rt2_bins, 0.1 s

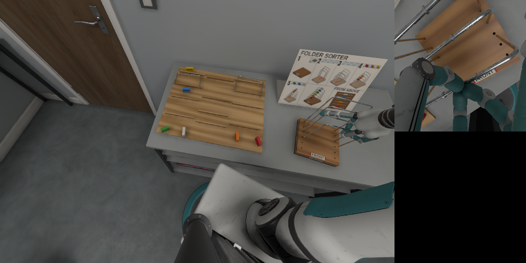R 530 -167 190, 24 7 -97, -96 -14 -25, 2, tips 0 -7 133, 102 -33 138, 6 8 134, -6 8 134, -102 -33 137. Base. Camera -5 216 765, 37 21 -90, 49 -87 0

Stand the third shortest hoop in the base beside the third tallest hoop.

0 128 128 128 128 128 128 255 128 128 128 128 128 128 128 128 128 128 128 128 128 128 128 128 128 128
